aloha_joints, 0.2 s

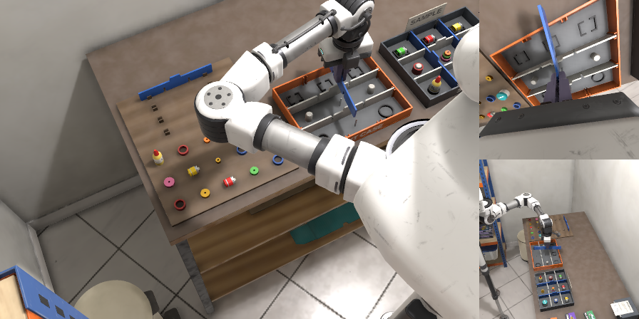R joints -25 86 90 118 -87 -92 -68, 596 -239 102, 0 1 -100, -42 -91 -1, 3. Torso joints 660. Base. Camera 122 418 1085, 41 -29 -87, -65 -76 -5
[-0.441, 1.506, 1.573, 2.065, -1.513, -1.605, -1.192, 0.03, 0.660, 0.000, 0.000, 0.000]

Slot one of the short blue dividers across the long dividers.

[-0.349, 1.561, 1.625, 2.067, -1.537, -1.534, -1.436, 0.00, 0.658, 0.000, 0.000, 0.000]
